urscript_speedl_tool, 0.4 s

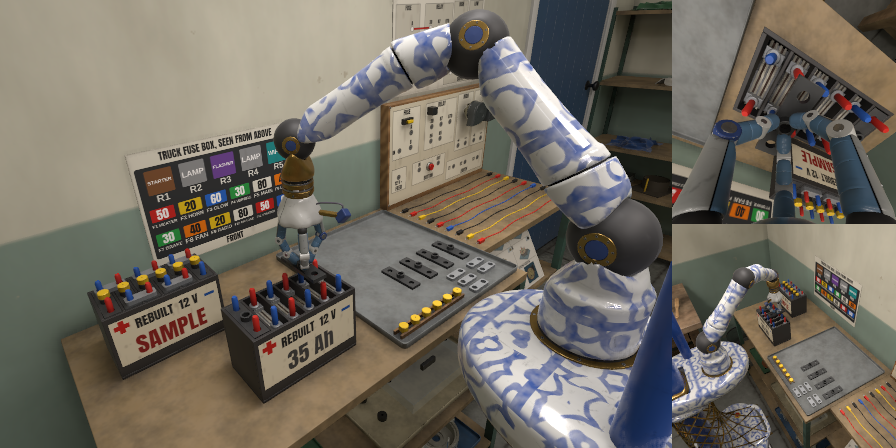R -86 445 736, -2 100 2, -77 0 -64, 15, tips 0 -14 145, 14 8 145, -14 8 145. Base. Camera 666, -2 45 90, 100 4 0

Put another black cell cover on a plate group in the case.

speedl(in_tool([0.024, 0.207, 0.010, 0.01, -0.02, 0.00]), a=5)
rq_move(255)
set_thumb([0.000, 0.000, 0.000])
set_index([0.000, 0.000, 0.000])
set_middle([0.000, 0.000, 0.000])
set_base([0.000, 0.000, 0.000])
